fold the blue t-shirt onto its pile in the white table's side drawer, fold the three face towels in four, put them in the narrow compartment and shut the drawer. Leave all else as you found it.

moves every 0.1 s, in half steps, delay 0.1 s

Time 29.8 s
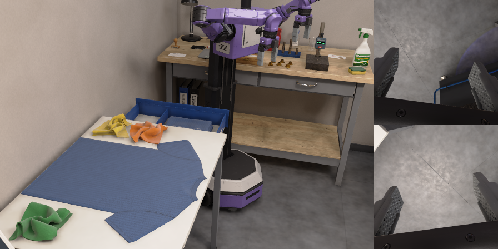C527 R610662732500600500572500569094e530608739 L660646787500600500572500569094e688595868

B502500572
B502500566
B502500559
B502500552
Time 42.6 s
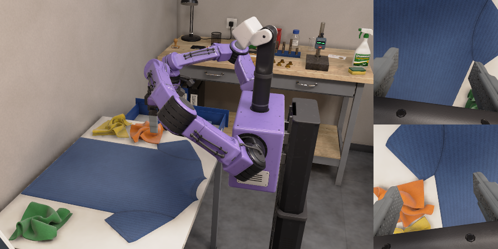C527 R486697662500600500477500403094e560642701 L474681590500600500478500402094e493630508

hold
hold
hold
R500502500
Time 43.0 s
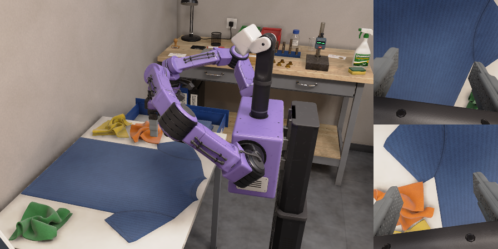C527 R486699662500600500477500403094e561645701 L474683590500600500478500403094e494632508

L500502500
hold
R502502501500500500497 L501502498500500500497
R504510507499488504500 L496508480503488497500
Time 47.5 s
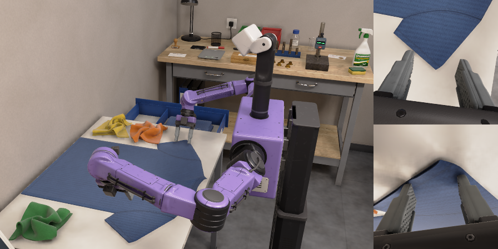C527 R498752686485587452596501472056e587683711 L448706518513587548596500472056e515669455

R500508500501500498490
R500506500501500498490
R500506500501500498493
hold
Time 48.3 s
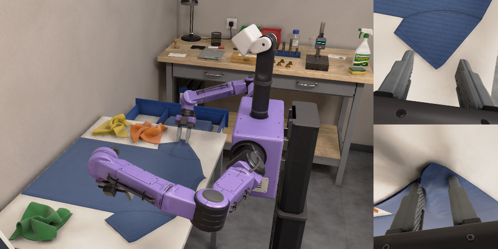C527 R498752686485586452596501472034e587683711 L448706518514587548596500472056e515669455

R502506501501500498494
hold
R502506501501500498494
hold
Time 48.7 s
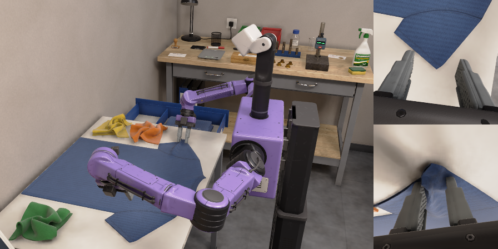C527 R498752686486587452596501472023e587683711 L448706518514587548596500472056e515669455

R502506501501500498493
hold
R502506501501500498494
hold
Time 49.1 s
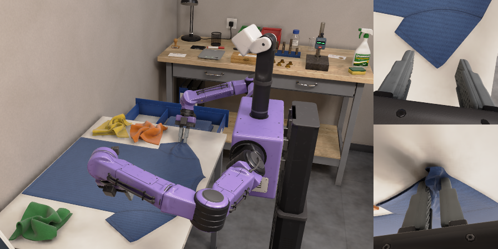C527 R498752686486587452596501472010e587683711 L448706518514587548596500472056e515669455

R502506501501500498497
hold
R502506501500500500495
hold
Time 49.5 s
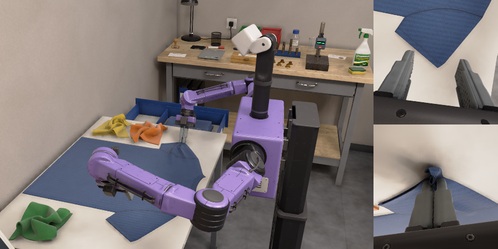C527 R498752686486587452596500472004e586683711 L448706518514587548596500472056e515669455

hold
hold
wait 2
R501478496507500496500
R500450492514500494500
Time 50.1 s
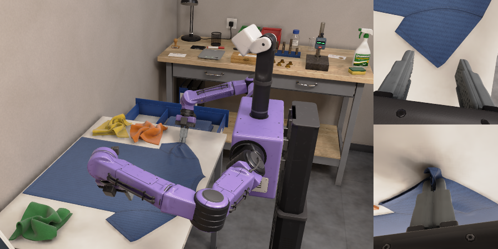C527 R498752686485587452596501472004e587683711 L448706518514587548596500472056e515669455

R494424484521500492500
R493412475525500493500
R491412462526500491500
R487416452526500491500
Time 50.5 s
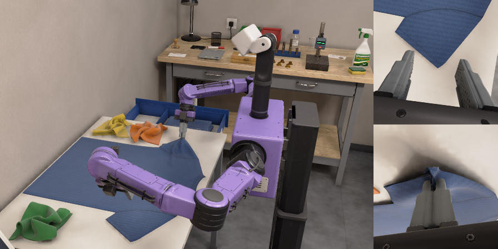C527 R497740683489592463596500472004e586682711 L448706518514587548596500472056e515669455

R482420442526500491500
R480426434525500493500
R477430422525500493500
R476434413525500493500
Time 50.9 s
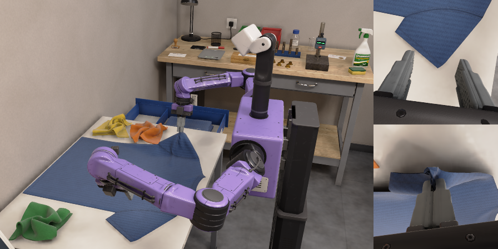C527 R494729674493597476596500472004e578673711 L448706519514587548596500472056e515669455

R474440407525500493500e408404479
R472448400525500493500e399402468
R469456395525500493500e390402455
R469464388525500493500
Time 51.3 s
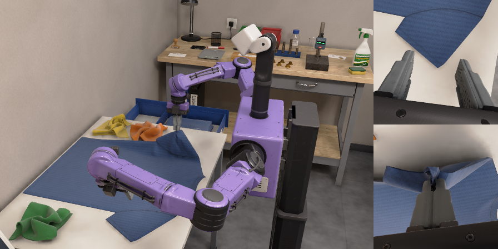C527 R490720659497599490596500472004e563658707 L448706519514587548596500472056e515669455

R468472384525500493500
R467480381525500495500
R465490379525500495500e383424394
R465498381525500495500e386438385
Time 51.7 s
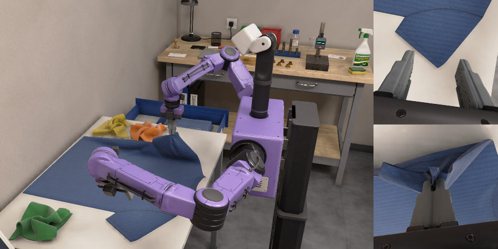C527 R485716642501600504596500472004e545643694 L448706518514587548596500472056e515669455

R465506381523500492500e389454375
R466514383523500492500e396466367
R467522386523500492500e403480362
R469530395523500494500e415492366
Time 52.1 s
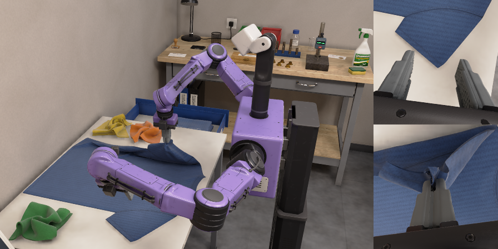C527 R480718624506598517596499472004e529637674 L448706519514587548596500472056e515669455

R477524422518500497500e440500401
R487516454e467502442
hold
hold
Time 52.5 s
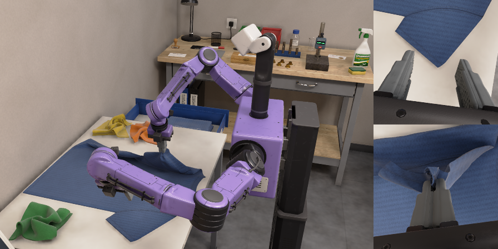C527 R477721614507597525596500472004e521636662 L448706518514587548596500472056e515669455

hold
hold
hold
R500500500
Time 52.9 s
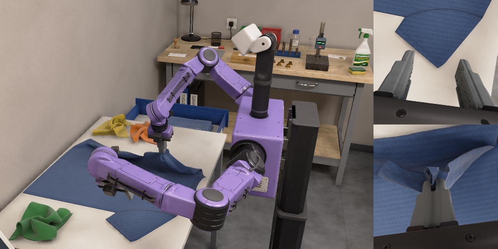C527 R477721614507597525596500472004e521637662 L448706518514587548596500472056e515669455

hold
hold
hold
hold
R492516472507500498500
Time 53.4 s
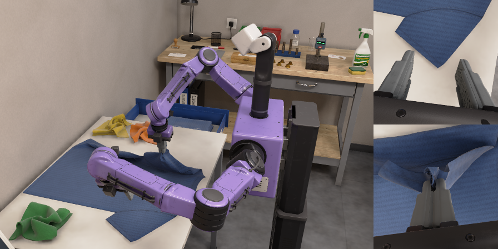C527 R477721614507597525596500472004e521637662 L448706518514587548596500472056e515669455

R485532445514500496500
R479550425523500494500
R477558418525500493500
R479566425525500493500e453556377
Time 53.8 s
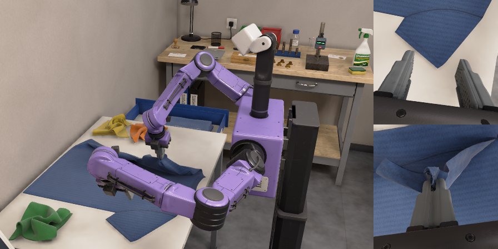C527 R475726607510594532596500472004e517638653 L448706519514587548596500472056e515669455

R482572434525500493500e460568384
R486578448525500495500e467576394
R490582457525498495500e471586408
R491584468525498495500e472600427
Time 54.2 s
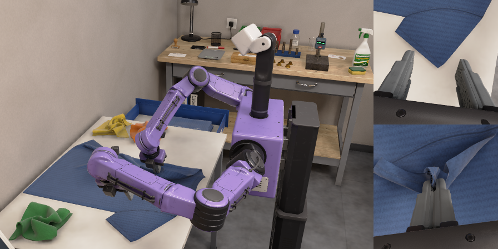C527 R472737597514589544596499472004e510647634 L448706519514587548596500472056e515669455

R494582477525498495500e474606446
R497562489518500497500e481584467
R499538496
hold
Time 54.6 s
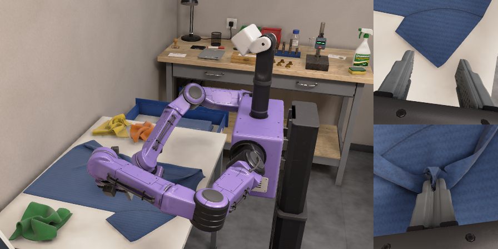C527 R471749593516582555596500472004e506664624 L448706518514587548596500472056e515669455

hold
hold
hold
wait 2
R502500501500500500511
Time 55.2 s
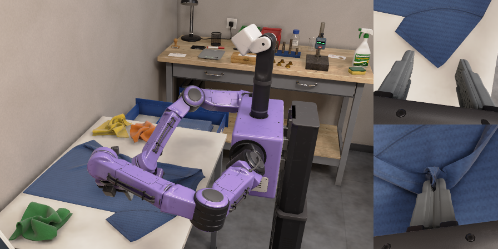C527 R471749593515582555596500472004e506665623 L448706518514587548596500472056e515669455

hold
R500500500
hold
R500500500500500500515
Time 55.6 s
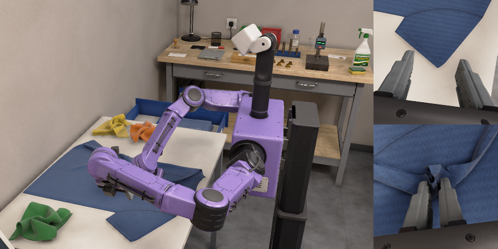C527 R471749593515582555596500472015e506665623 L448706518514587548596500472056e515669455

hold
R500500500500500500515
hold
R500498500500500500504
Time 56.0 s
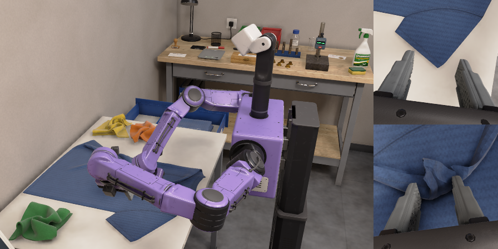C527 R471749593515582555596500472045e506665623 L448706518514587548596500472056e515669455

R498496493
R496492484500500500504e498512491
R493490475e498520485
R493490473e498524487
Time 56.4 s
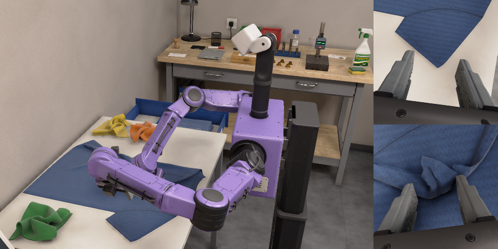C527 R471749592516582555596500472053e506665623 L448706519514587548596500472056e515669455

R494492479e496530501
Re492538514
Re489544524
R499498498500500500503e489548522
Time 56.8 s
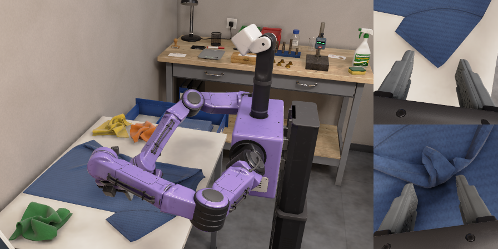C527 R470747589516582555596500473053e505671623 L448706518514587548596500472056e515669455

R497496491e494540507
R494482486498500501507e498520506
R493454489489500503500e497486524
R494424498479500506507e496456555
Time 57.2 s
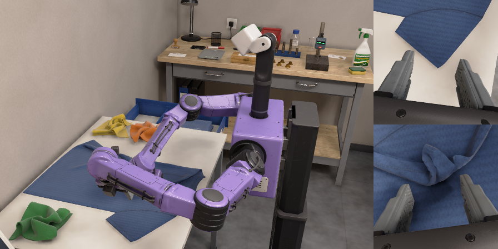C527 R470746587516582555596500472063e504675625 L448706519514587548596500472056e515669455

R493404508472500508500e498436577
R496398520472500508504e505432589
R499398544475500505500e509436597
R503402566482500503504e515438603
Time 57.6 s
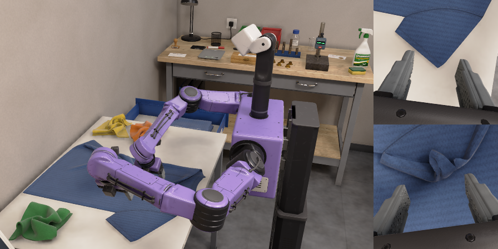C527 R468733588512589543596501473074e504666637 L448706519514587548596500472056e515669455

R504404583487500502500e522442607
R504406591489500503504e530444603
R505406593489500503500e537444599
R505406593491500502504e543450594
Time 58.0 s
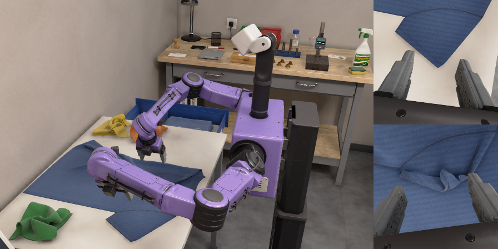C527 R469720598510592537596500473082e507659650 L448706518514587548596500472056e515669455

R505406593491500502500e546454589
R505406595491502502504e550458584
R505406595489502501500e554460579
R507406596489500501504e555462573
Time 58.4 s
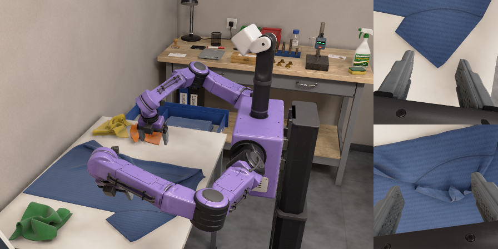C527 R469706612508595531596501473090e513652664 L448706518514587548596500472056e515669455

R507406596491500502500e557466567
R506418583491500502500
R503442559
hold
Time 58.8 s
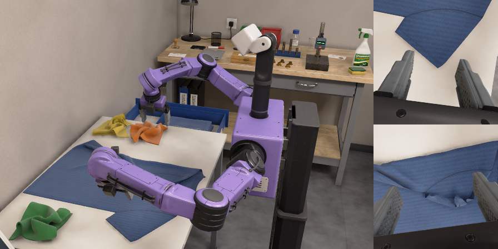C527 R470690628507597525596500472094e523646677 L448706519514587548596500472056e515669455

hold
hold
hold
hold
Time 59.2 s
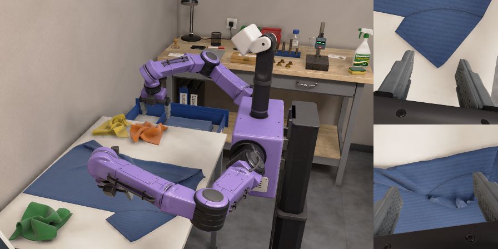C527 R470688630507597525596500472094e524645677 L448706518514587548596500472056e515669455

R505504526499514502500 L501512502502500499500
R507506552499528504500 L503526505504500499500
R509510574496542507500 L505540506505500497500
R510510584496548507500 L506544508505500497497
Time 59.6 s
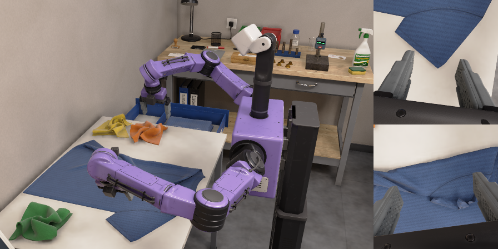C527 R471688634508597524594501465094e527645681 L448708519514586549596500472056e515670455

R510510586495548509500e543512552 L506544508504500499500
R510510586496550507500e543516551 L504544507504500499500
R510512586496550507500 L504546507506500500500
R510512586496550507500 L505546506
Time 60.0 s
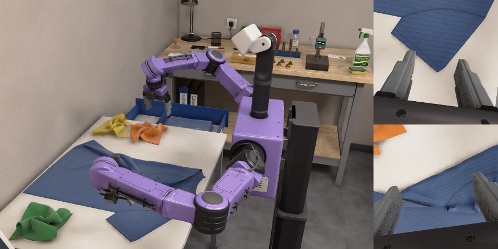C527 R472690647509598519582504442094e534647689 L449715520515585551596500472053e516672454

R510512586496548507500 L504546507507500498500
R510510586496548507500 L506544508505500497497
R510510586496548507500e545520538 L504544507505500497500
R508510586495550509500e543524538 L505544506504500499500
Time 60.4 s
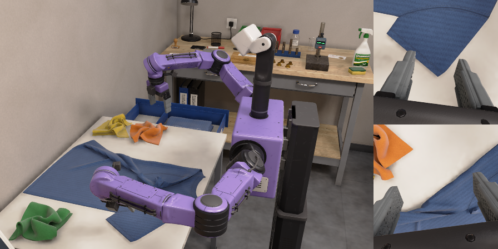C527 R473692661510599514564505423094e541649695 L450722521516583553596500472050e516673454

R508510586497550510500 L505546506504500499500
R508512586498550508500 L507546506506500500500
R510512586496548507500 L506546508
R510510586496548507500 L504544507506500500500
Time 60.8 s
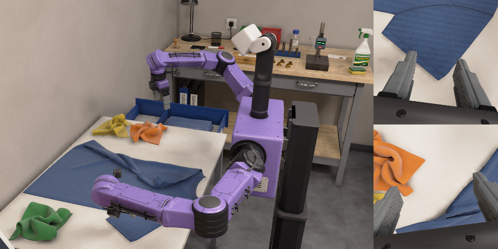C527 R474693672508599510544505411094e546652699 L450728522516582555596500472050e516674454

R508510586496548507500 L504546507505500497500
R508510586496550507500 L505544506505500497497
R508510586496550507500e534524520 L505546506505498497500
R508510586495550509500 L505546506506498500500
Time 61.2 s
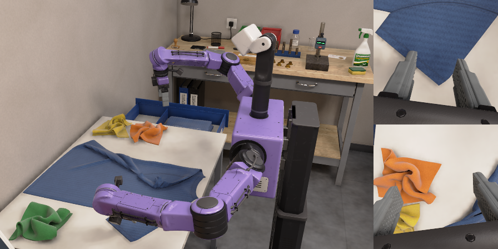C527 R475695687507600505517504401094e553655703 L451736523517580558596500472047e515675454

R509510588497548510500 L505546506
R507512588497548510500 L504544507506500500500
R507512588498548508500 L504544507
R507510581496546507500 L504544507504500499500
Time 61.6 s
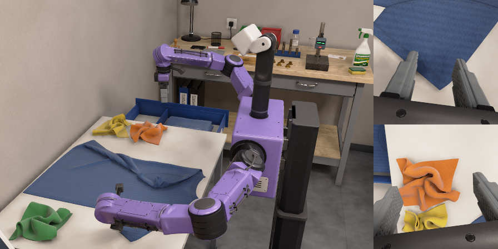C527 R476696698503600502494502400094e557658706 L452742524517578560596500472047e514676455

R504508562498534506500 L505538506
R504504537499520504500 L503532503502500499500
L503526503
L501524502
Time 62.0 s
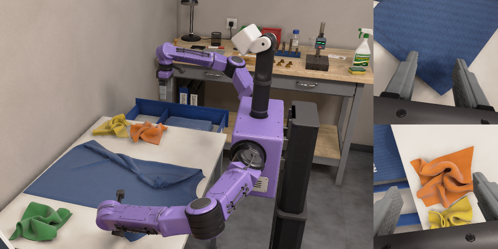C527 R477698709500600500473500404094e559660707 L452749525518577561596500472047e512677456

L501522504
L501520504
L501514502
L502508501500500500497
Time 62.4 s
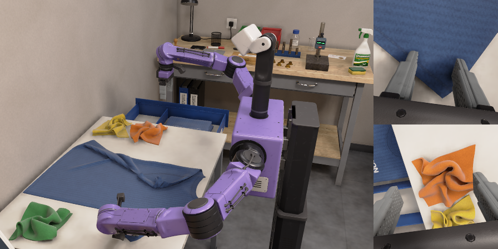C527 R477698709500600500473500404094e559660707 L452752526518577562596500472047e511677456

hold
L500506500
hold
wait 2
L500506500498500499503
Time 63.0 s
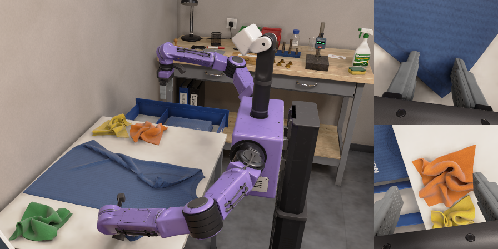C527 R477698709500600500473500404094e559660707 L452752526518576562596500472044e511677456

hold
L500506500500500500497
hold
hold
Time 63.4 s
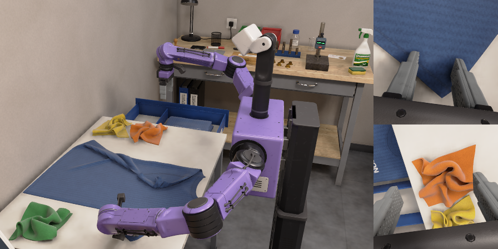C527 R477698709500600500473500404094e559660707 L452752526518577562596500472044e511677456

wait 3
L502506499498500499503
R498500499
hold
L500506500499500498497
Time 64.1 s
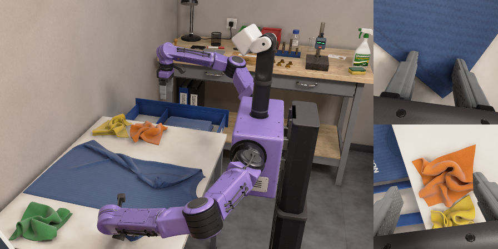C527 R477698709500600500473500404094e559660707 L452752526518577562596501472047e511677456

hold
hold
L501506498500500500500
R498500499
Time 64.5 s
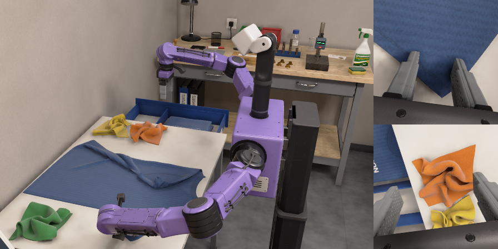C527 R477698709500600500473500404094e559660707 L452752526518577562596500472044e511677456

hold
L500506500498498499503
hold
hold
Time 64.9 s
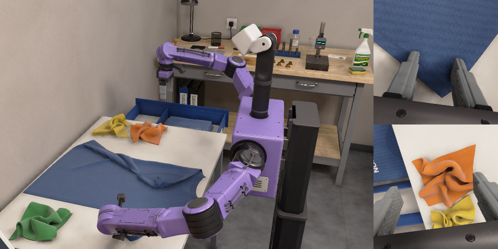C527 R477698709500600500473500404094e559660707 L452752526518576562596501472046e511677456

L501506498500500500497
hold
hold
hold
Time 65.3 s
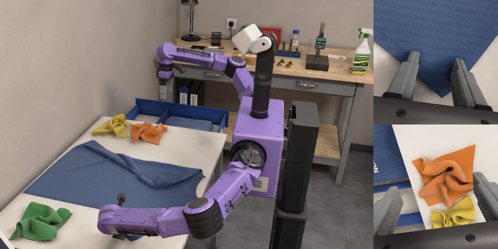C527 R477698709500600500473500404094e559660707 L452752526517577562596501472044e511677456

L501506498499500498494
hold
hold
hold
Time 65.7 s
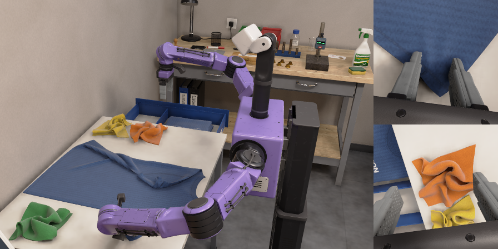C527 R477698709500600500473500404094e559660707 L452752526518577562596500472038e511677456

L502506499500500500493
hold
L502506501500500500493
hold
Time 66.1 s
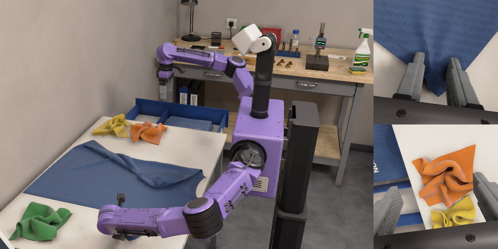C527 R477698709500600500473500404094e559660707 L452752526518576562596501472025e511677456

L500506500
L501506498498500499493
hold
hold
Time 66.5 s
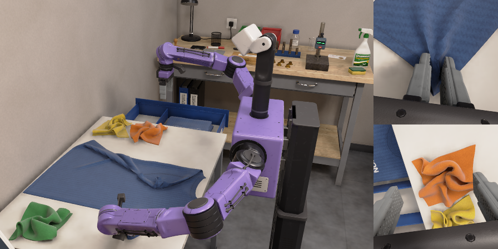C527 R477698709500600500473500404094e559660707 L452752526517576562596501472018e511677456

hold
L501506498499500498494
hold
L500506500501500498496
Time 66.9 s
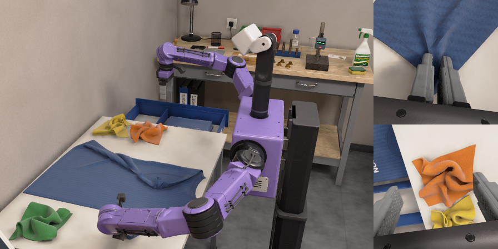C527 R477698709500600500473500404094e559660707 L452752526518577562596500472012e511677456

hold
L502506499500500500500
hold
L502506499498500499495
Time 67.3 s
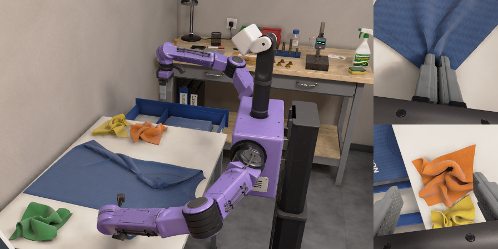C527 R477698709500600500473500404094e559660707 L452752526518576562596500472006e511677456

hold
hold
hold
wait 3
Re500500500 Le503514497
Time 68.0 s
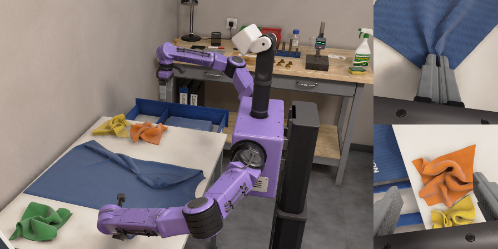C527 R477698709500600500473500404094e559660707 L452752526518577562596500472003e511677456

Le506522495
hold
Re498504501 Le507526496
hold
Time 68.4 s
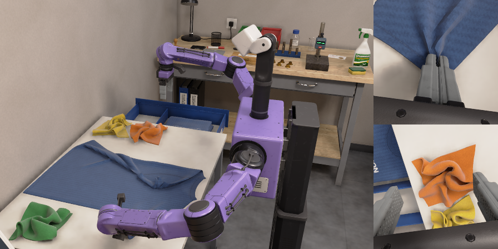C527 R477698709500600500473500404094e559660707 L452752526518577562596500472003e512680456

L501506498e509526498
L500496500496498501500e509518497
L501468504484498504500e514508494
L505440512473500507500
